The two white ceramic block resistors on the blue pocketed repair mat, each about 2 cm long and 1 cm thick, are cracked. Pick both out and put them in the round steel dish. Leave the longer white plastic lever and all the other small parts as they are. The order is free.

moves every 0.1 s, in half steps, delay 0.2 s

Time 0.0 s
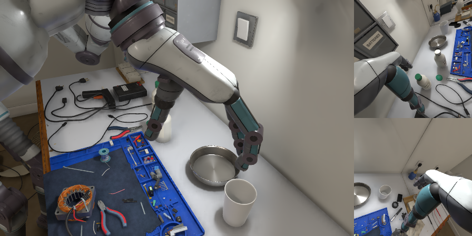C535 R507562320500600500595500468119t521486652i530630654m506630655e384539274 L472587467500600500405500531119t521514652i530370654m506370654e395607544

hold
Ri499500500m500498500
R500500500i497500500m500476498
Ri494500500m501446482
Ri493500499m502433454
Rm502451448
Rm502479463
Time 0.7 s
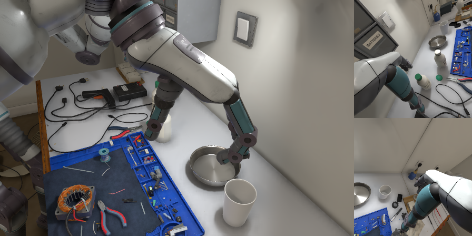C535 R507562320500600500595500468095t521486652i524628654m507576635e384539274 L472587467500600500405500531119t521514652i530370654m506370654e395607544

hold
Rm501498492
Ri499499500m500499494
R492504511500494500500t500503501i499496500
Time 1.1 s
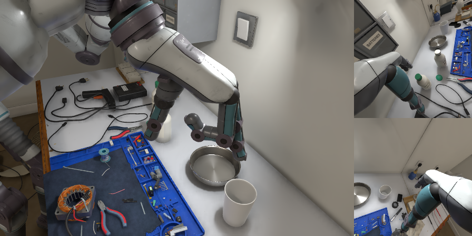C535 R507562320500600500595500468083t521486652i522625654m509555598e384539274 L472587467500600500405500531119t521514652i530370654m506370654e395607544

R480510527500486500500t500507501i500493500
R462520549500480498500t500510501i500493499
R447528565500478498500t500511501i500493499
R440538576500478500500t500510500i500493499
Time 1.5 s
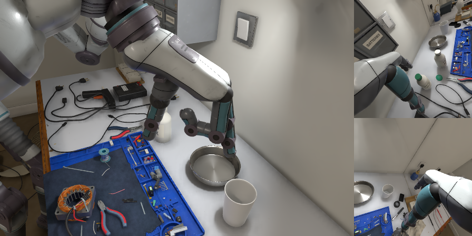C535 R503564325501600500597499476071t522493653i522616655m508554593e382540273 L472587467500600500405500531119t521514652i530370654m506370654e395607544

R439542581500478500500t500510500i500492500
R439548581500478500500t500511500i500490496
R437552579502478500500t500509499i501489491
R439556578502478500500t500510493i502490485
